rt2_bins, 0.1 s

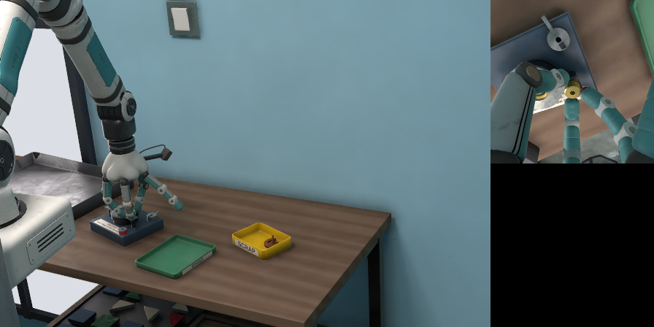R 542 21 71, 0 0 -100, -98 18 0, 23, tips 0 -19 146, 113 -37 129, 12 16 147, -12 15 147, -112 -37 130. Camera -876 -909 852, 84 38 -38, 38 -92 -8

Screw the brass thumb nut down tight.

0 128 128 128 128 128 128 225 128 130 128 128 128 128 127 126 128 129 126 128 128 128 128
